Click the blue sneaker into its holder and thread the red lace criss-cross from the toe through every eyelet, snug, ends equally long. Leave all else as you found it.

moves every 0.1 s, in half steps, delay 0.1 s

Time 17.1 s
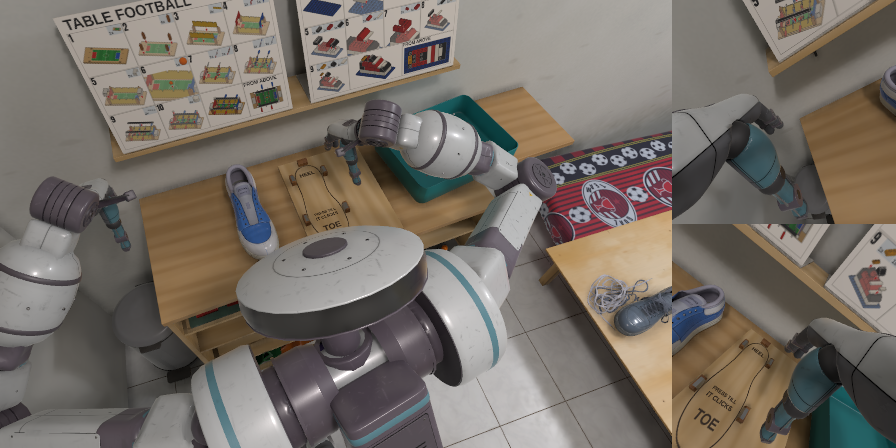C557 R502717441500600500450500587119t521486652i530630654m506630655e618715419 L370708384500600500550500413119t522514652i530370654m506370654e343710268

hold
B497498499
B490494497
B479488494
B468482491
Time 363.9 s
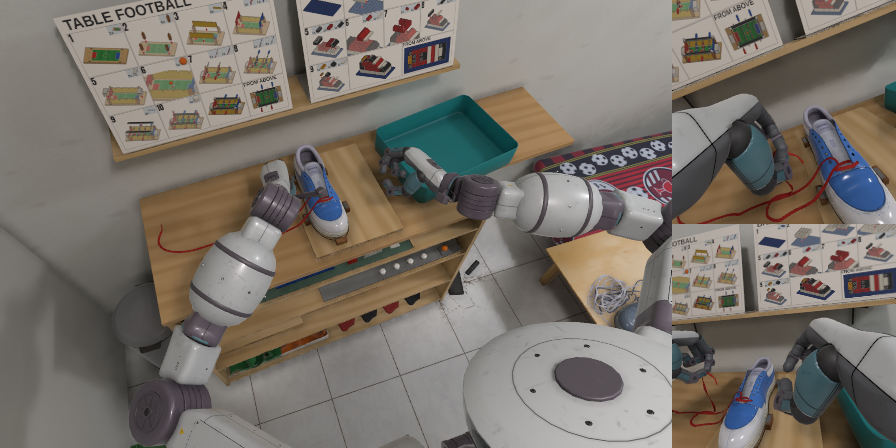C557 R528714424426567513481462590003t524541633i527575635m509554592e686696375 L467722419512594531542523412000t524451633i528436636m509444578e420721284

L502502501
hold
hold
hold
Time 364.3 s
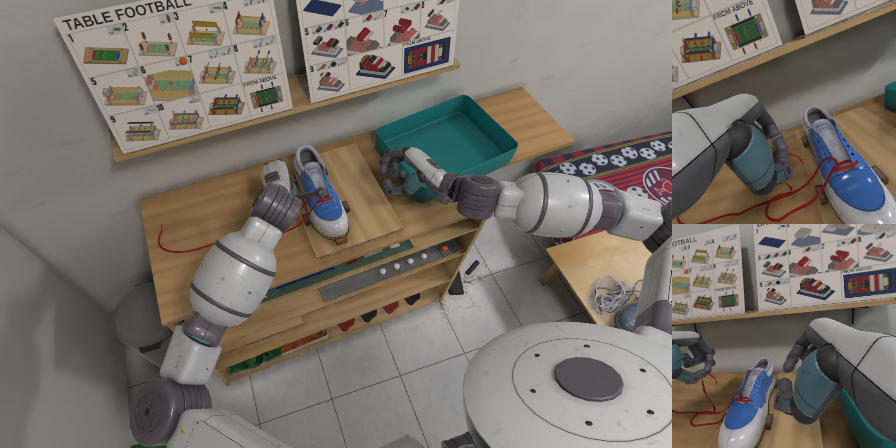C557 R528714424426567513481462590003t524541633i527575635m509554592e686696375 L467723419512594531542523412000t524451633i528436636m509444578e420721284

hold
R480490503485494518500t500499500i500501500 L497488497508504477500
R457480508468490535500t500498500i500502500 L496476494516506457500
R445476510459488543500 L492474493518508445500e488526445
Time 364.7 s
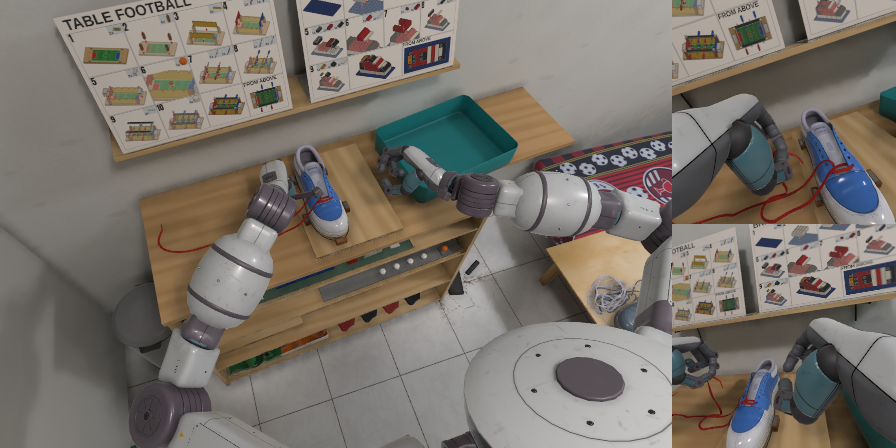C557 R525712424421561506481467592004t524541633i526576635m509554592e686697375 L467721418522591534543522413000t524451633i528436636m509444578e420722282

R444474508460488545500t500499500i500501500e468538512 L496476494518508443500
R447478506460488545500e464548511 L496474494518508443500
R446480502462490546500e457562508 L498474495520508444500
R443482499470494542500e446588502 L497476497520508444500
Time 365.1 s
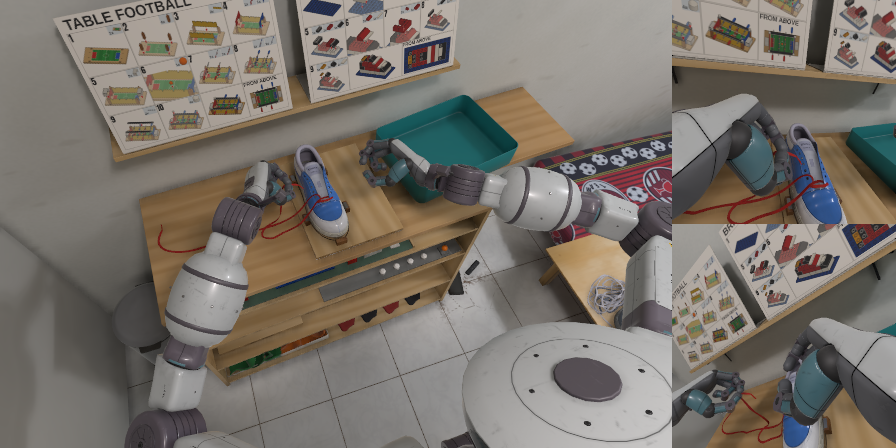C557 R512706425406532485480489597006t524540633i526577635m509554592e679704378 L468714417557571542546515412000t524451633i528436636m509444578e418728272

R439482493480498538500 L497478497518508443500
R439484487485504535500 L499480496518508443500
R438484482490508535500 L501480496520508444500
R438484482492510533500 L503480497520508444500
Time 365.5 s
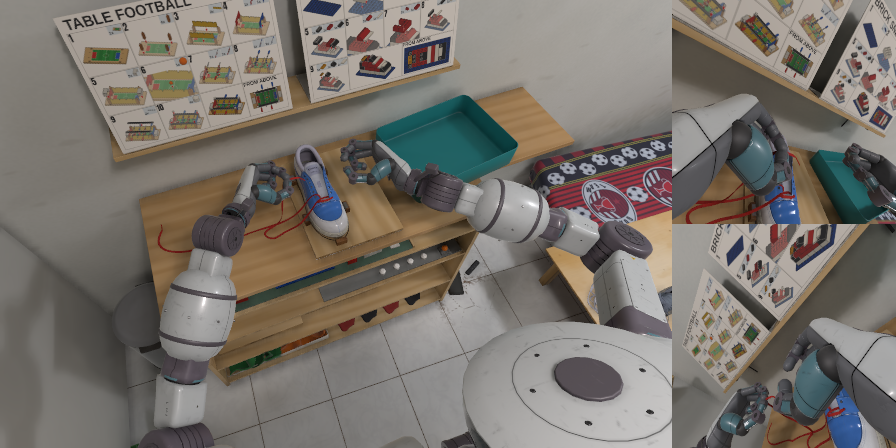C557 R500701422402503481481498598006t524539633i526577635m509554592e666724378 L469708417581537545545509411000t524451633i528436636m509444578e421737265

R437484481492510533500e384642450 L505480498518510443500
R437484480492510533500 L506480500518510443500
R441486481493510531500 L506480500518508443500
R462492488497506520500 L509480499518508443500
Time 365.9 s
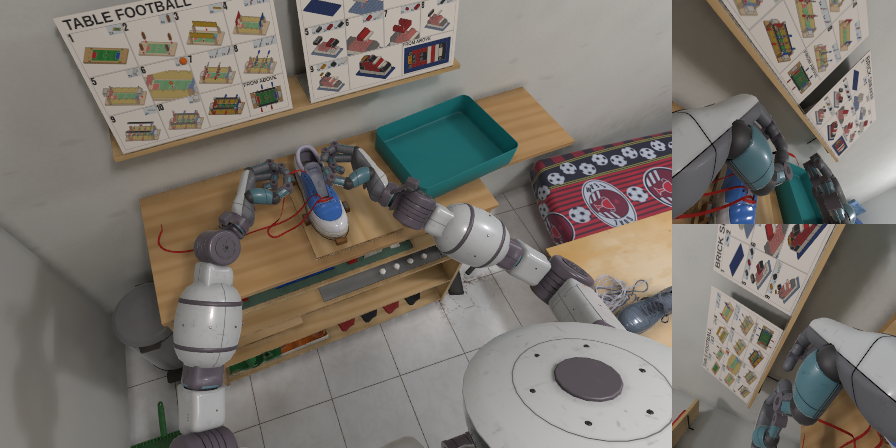C557 R486696419403480487487500599006t524539633i526577635m509554592e644751369 L470701416591497541541503409000t524451633i528436636m509444578e431751265

L509480499519508447500
R502498501501502503500 L509488499512504466500
L506496500
hold
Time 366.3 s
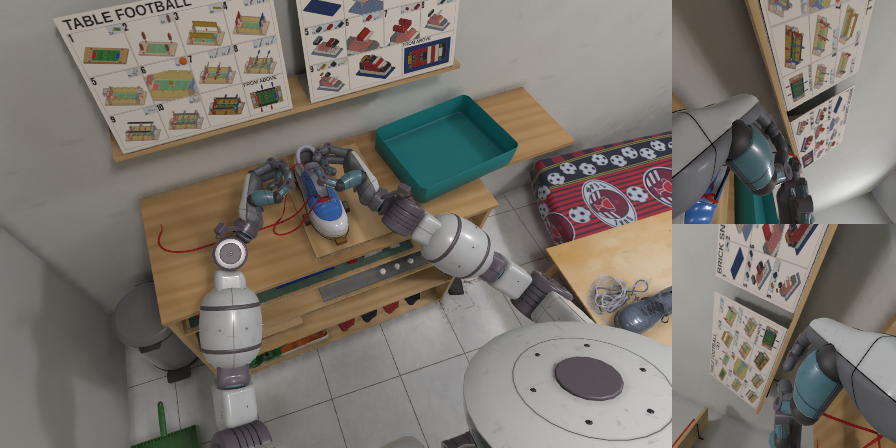C557 R484696418404474489488500599006t524539633i526577635m509554592e633761362 L471697415587467536539500408000t524451633i528436636m509444578e447766270

hold
hold
R500500500
hold
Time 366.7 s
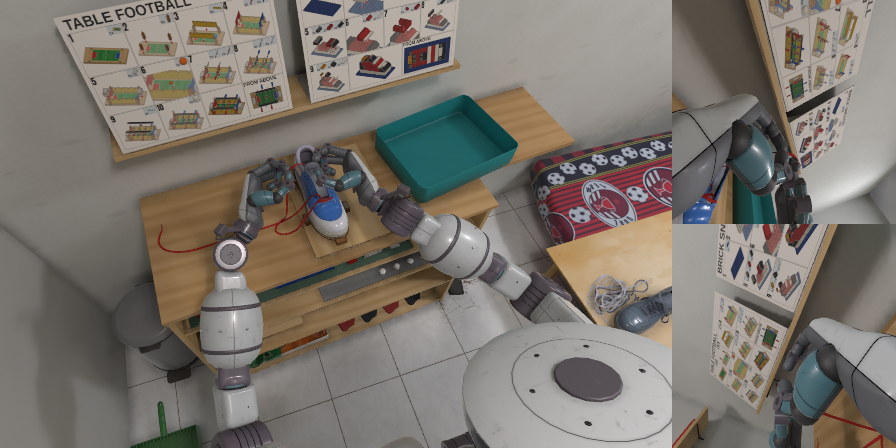C557 R483696418404474489489500599006t524539633i526577635m509554592e633762362 L470697415587466536538500408000t524451633i528436636m509444578e448767270

R501498498
hold
R502500501
hold
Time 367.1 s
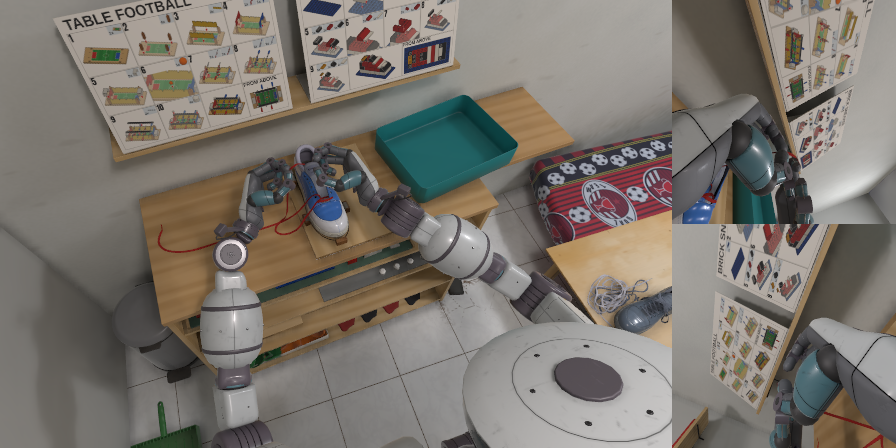C557 R483695418404474489489500599006t524539633i526577635m509554592e633762362 L470697415587466536538500408000t524451633i528436636m509444578e448767270

hold
hold
hold
R480498497
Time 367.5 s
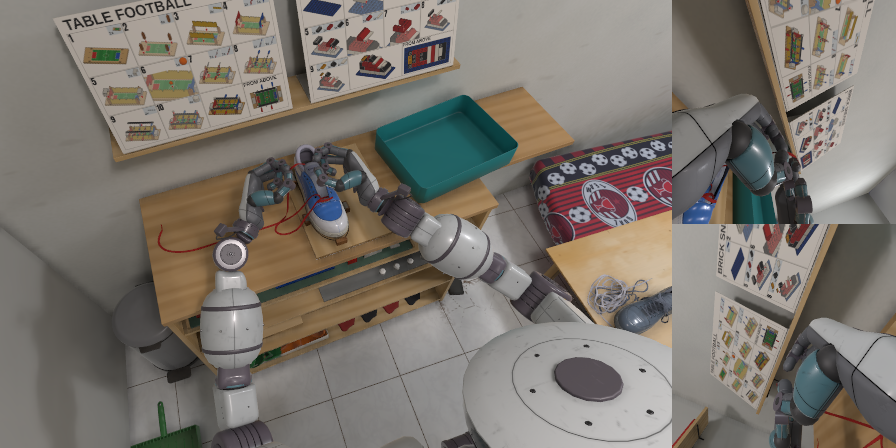C557 R483696418404474489489500599006t524539633i526577635m509554592e633762362 L470697415587466536538500408000t524451633i528436636m509444578e448767270

R460496492
R454492492
R466488494
R484490498
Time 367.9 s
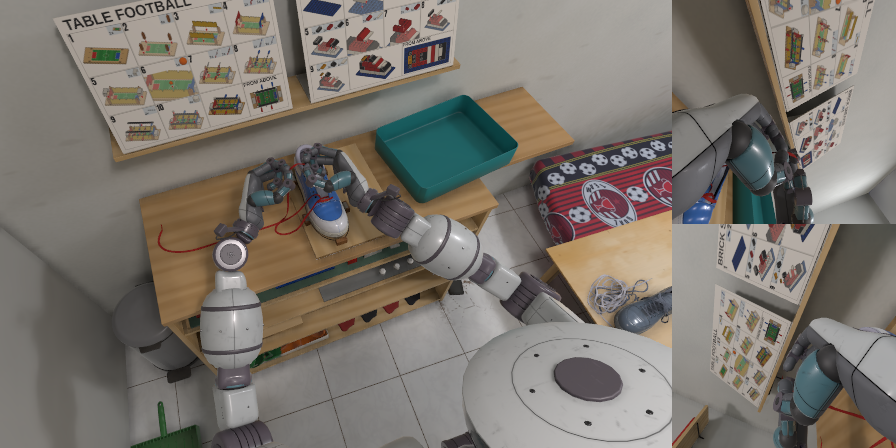C557 R476694416404474489488500599006t524539633i526577635m509554592e626762362 L470697415587466536538500408000t524451633i528436636m509444578e448767270

hold
R500500500
R500500500t500502500i500498500
Rt500506500i500495500
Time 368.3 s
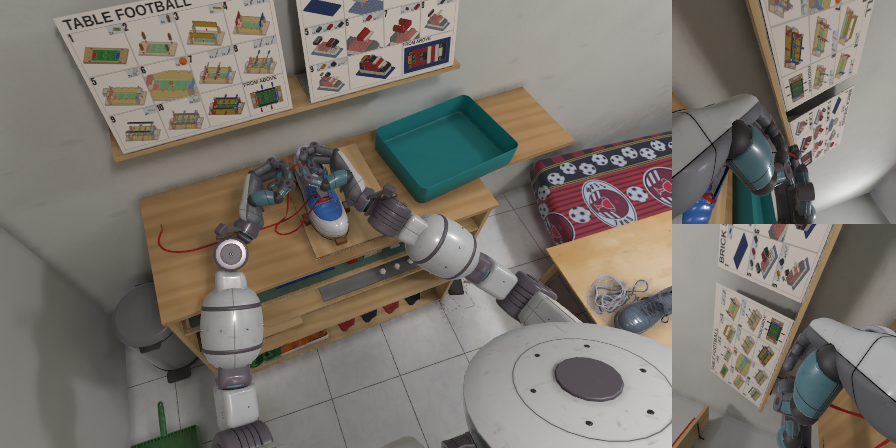C557 R475694416404474489489500599006t524540633i526577635m509554592e624762362 L471697415587466536538500408000t524451633i528436636m509444578e448767270

Rt500505500
Rt500504500i501495500
Rt500503500i501495500
Rt500503500i501495500
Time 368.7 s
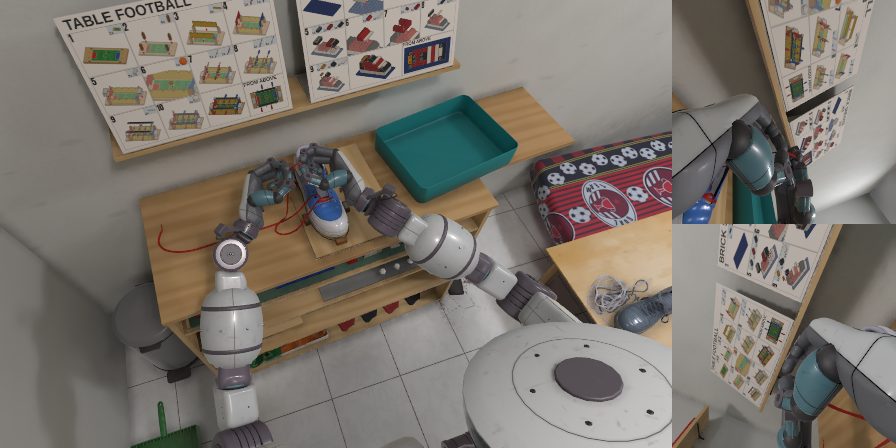C557 R475694416404474489489500599000t524545633i527571635m509554592e624762362 L470697415587466536538500408000t524451633i528436636m509444578e448767270

Rt500503500i500495500
Rt500504500i500495500
Rt500504500i501495499
Rt500505499i501495498
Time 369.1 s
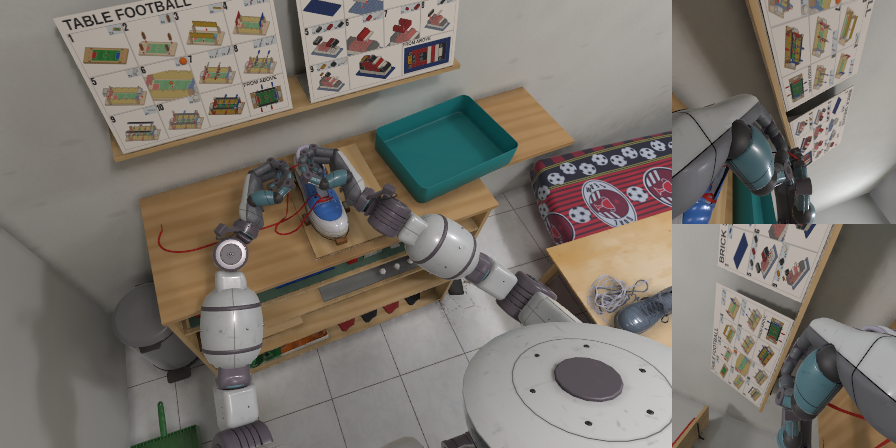C557 R475694416404474489489500599000t524548634i528566636m509554592e624762362 L470697415587466536538500408000t524451633i528436636m509444578e448767270

Rt500502499i500499499
Rt500502498i500497498
Rt501504497i501495497m500500497
Rt501505497i501494497m500499496
hold
Rm500500496
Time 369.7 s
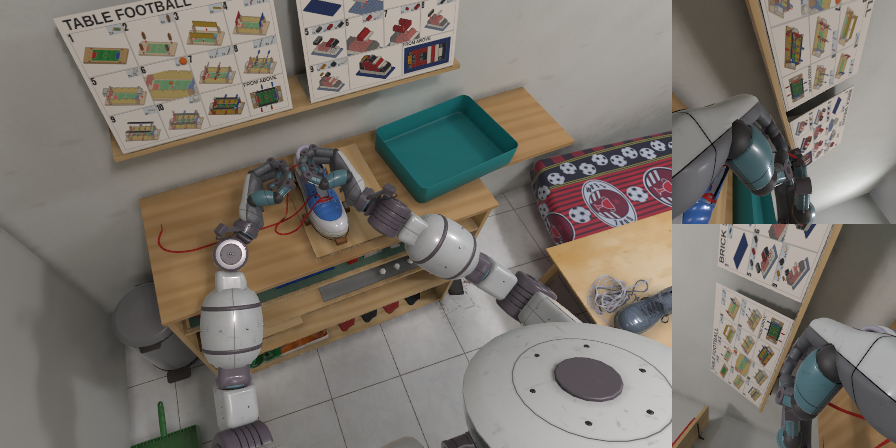C557 R475694416404474489489500599000t524548634i528565635m509554590e624762362 L470697415587466536538500408000t524451633i528436636m509444578e448767270

Rm500500496
Rm500500496
Rm500500496
Rm500500496
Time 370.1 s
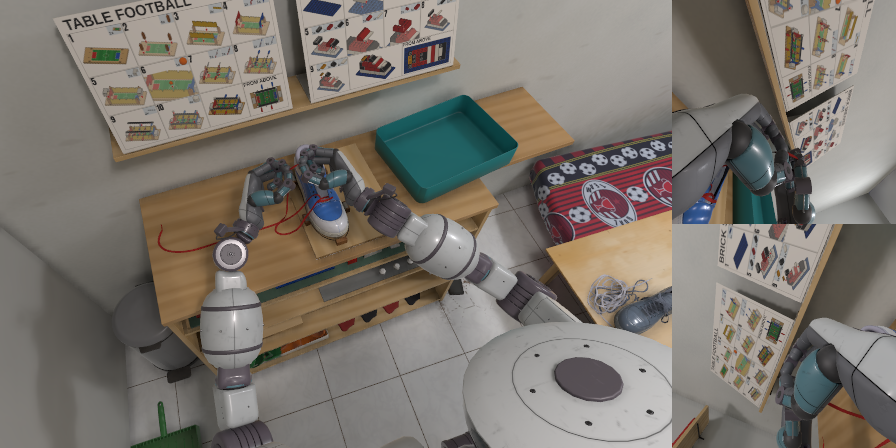C557 R475694416404474489489500599000t524548634i528565635m509554585e624762362 L470697415587466536538500408000t524451633i528436636m509444578e448767270

Rt500507497i501494497m500500496
Rt501510495i502491495m500501497
hold
Rm500502498
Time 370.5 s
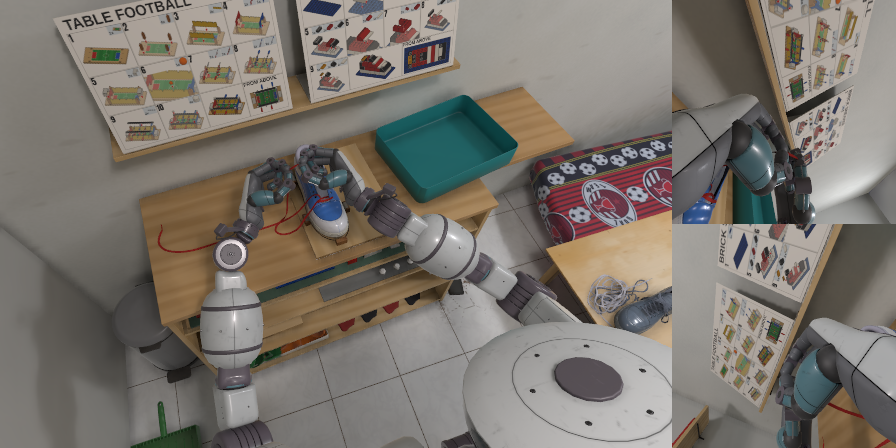C557 R475694416404474489489500599000t524549634i528565635m509554580e624762362 L470697415587466536538500408000t524451633i528436636m509444578e448767270

Rt501510495i501491495
hold
hold
hold
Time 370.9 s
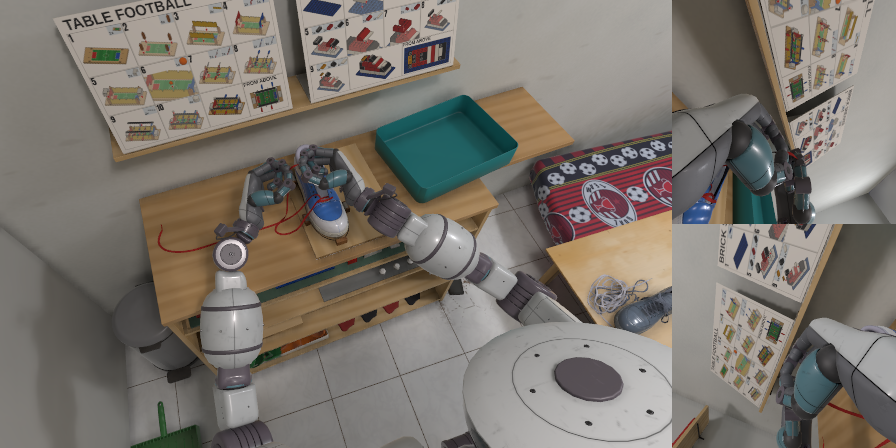C557 R475694416404474489489500599000t524549634i528564636m509556579e624762362 L470697415587466536538500408000t524451633i528436636m509444578e448767270

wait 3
R501502503500494483500e546436555 L504502501495498515500
R504506508500490464500 L505502504489496532500
R510504512502488454500e584346604 L503498503485496541500
R509508512502486452500e564356582 L503502503483496541500
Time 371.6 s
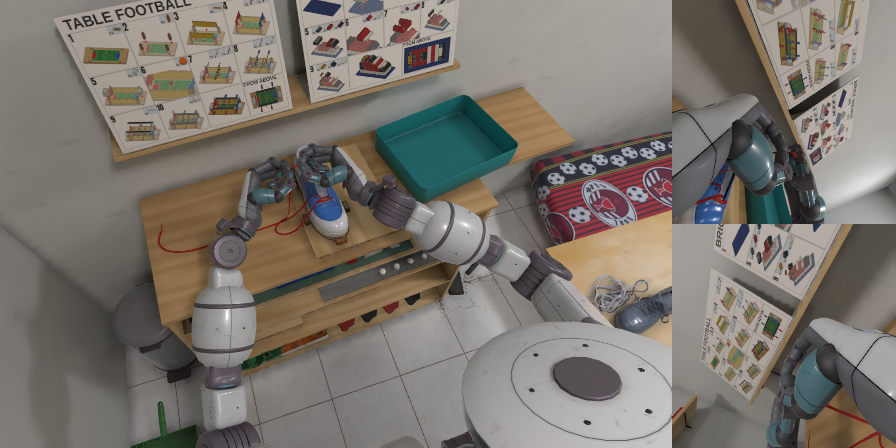C557 R475695417402489485485502599000t524549634i528564636m509556579e631751372 L471698416590481539540501408000t524451633i528436636m509444578e442762268

R507506511505482451500e547364566 L503502503483494541500
R507506511507482451500e534372555 L503502503485494541500
R507506509510482455500e525370549 L506502502484496543500
R507506509510480455500e514370543 L506502502483496541500
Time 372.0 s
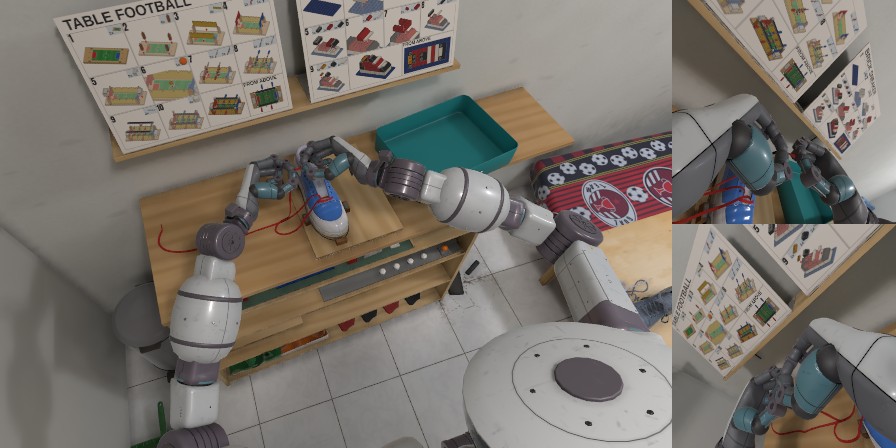C557 R477698419406521474475505597000t524549634i528564636m509556579e641725385 L473700417590512543543503410000t524451633i528436636m509444578e427745266

R507504511512480453500e502376535 L503500503483494541500
R505504510514480454500e488392528 L505500504485494541500
R503504510516482457500e477410522 L505500504485496541500
R501506509517482457500e471424517 L507502505483496541500
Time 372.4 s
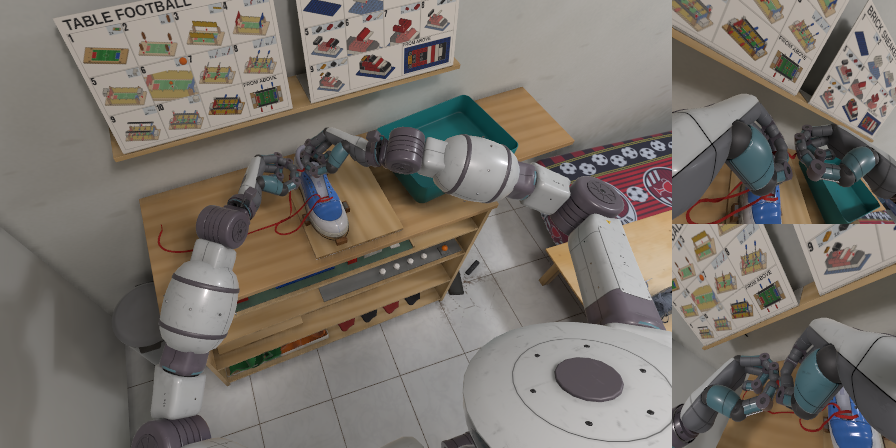C557 R479700421421551465463506593000t524549634i528564636m509556579e642701393 L474702418580542543545506411000t524451633i528436636m509444578e420733269

R501506509519482458500e463434514 L507500505483494541500
R500508506521482461500e462438512 L509500505485494541500
R501508504521482461500 L509500505485496541500
R499506504522484463500 L507500505486496540500
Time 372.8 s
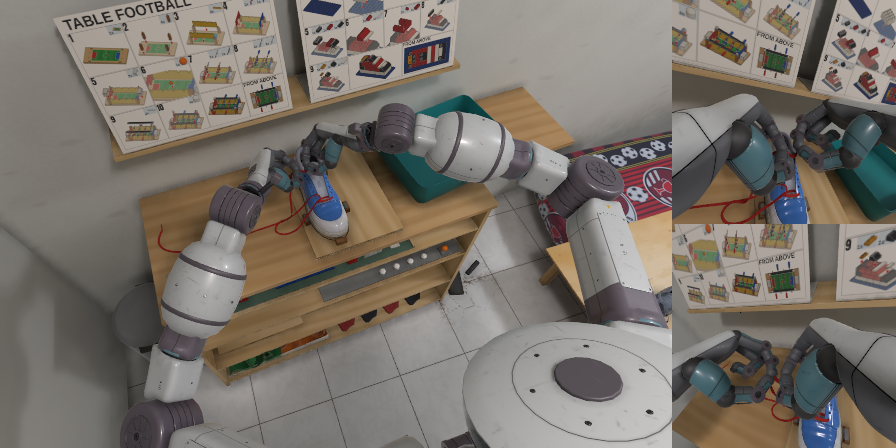C557 R480703422444575465453506588000t524549634i528564636m509556579e635687396 L475703419563567540546509412000t524451633i528436636m509444578e417723275

R499504504515490476500 L504500501491498526500
L502500501
L500500500497500501500
hold
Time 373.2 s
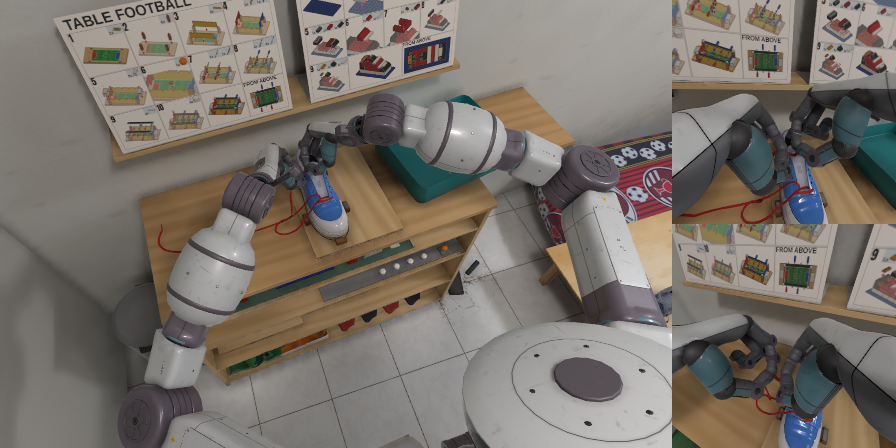C557 R480704423458585469448506585000t524549634i528564636m509556579e629680397 L475704419551578536545511412000t524451633i528436636m509444578e417717281

hold
hold
L500500500
hold
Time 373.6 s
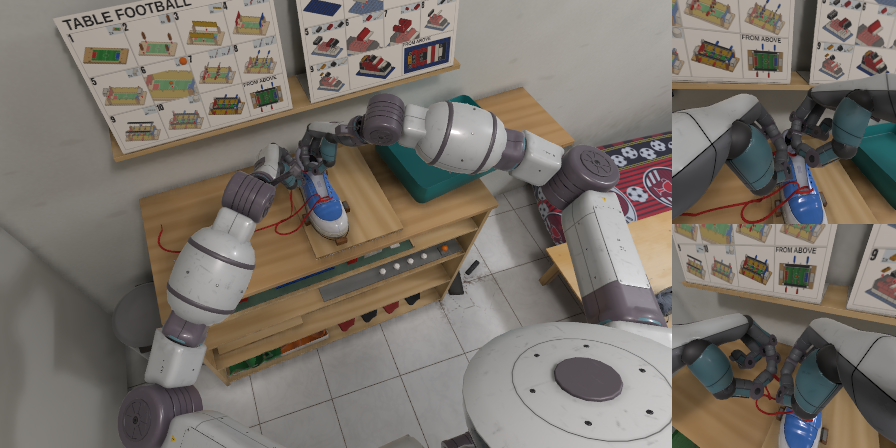C557 R480704423457585469449506586000t524549634i528564636m509556579e629680397 L475704419551578536546511412000t524451633i528436636m509444578e417717281

hold
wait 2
R502502501
R506502502
hold
